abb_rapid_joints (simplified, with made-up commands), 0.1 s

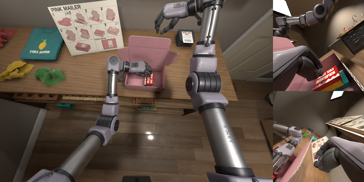R joints 72 3 56 60 -104 -54, 683 -118 1154, 5 33 -94, 16 93 34, 5, tips 15 37 124, 21 57 126, 5 57 125, -12 57 122, -30 58 109. L joints 33 -14 78 64 -93 -68, 549 -73 944, -2 -63 -78, 1 78 -63, 5, tips 15 -37 124, 21 -57 126, 5 -57 126, -12 -58 122, -30 -58 110. Torso joints 519. Base. Head 0 69. Camera 216 0 1526, 36 0 -93, 0 -100 0
T_ROB_R: MoveAbsJ [71.7,2.8,55.5,59.9,-104.1,-54.2], v10, fine, tool0;
T_ROB_R: g_MoveTo 5.5;
T_ROB_R: Set_thumb [15.1,36.5,124.3];
T_ROB_R: Set_index [21.3,57.1,125.6];
T_ROB_R: Set_middle [5.0,56.8,125.2];
T_ROB_R: Set_ring [-11.7,57.3,121.7];
T_ROB_R: Set_little [-30.4,58.0,109.1];
T_ROB_L: MoveAbsJ [33.3,-14.1,78.3,63.6,-93.5,-67.8], v10, fine, tool0;
T_ROB_L: g_MoveTo 5.0;
T_ROB_L: Set_thumb [14.8,-37.0,124.4];
T_ROB_L: Set_index [21.3,-56.5,125.5];
T_ROB_L: Set_middle [5.0,-57.4,125.7];
T_ROB_L: Set_ring [-11.7,-57.9,122.0];
T_ROB_L: Set_little [-30.4,-58.4,109.6];
Set_torso [518.5];
Set_base [0.0,0.0,0.0];
Set_head [0.1,68.7];

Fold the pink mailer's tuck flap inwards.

T_ROB_R: MoveAbsJ [71.5,2.9,55.8,60.0,-104.0,-54.2], v20, fine, tool0;
T_ROB_R: Set_thumb [15.3,37.1,124.7];
T_ROB_R: Set_index [21.3,56.9,124.7];
T_ROB_R: Set_middle [5.0,56.9,125.2];
T_ROB_R: Set_ring [-12.1,57.2,121.7];
T_ROB_R: Set_little [-30.2,58.0,109.1];
T_ROB_L: MoveAbsJ [33.6,-13.9,74.7,63.3,-91.6,-71.0], v150, fine, tool0;
T_ROB_L: g_MoveTo 5.1;
T_ROB_L: Set_thumb [15.3,-37.8,123.6];
T_ROB_L: Set_index [21.2,-56.0,125.1];
T_ROB_L: Set_middle [5.0,-57.5,125.8];
T_ROB_L: Set_ring [-12.2,-57.8,122.0];
Set_base [0.1,-0.2,0.0];
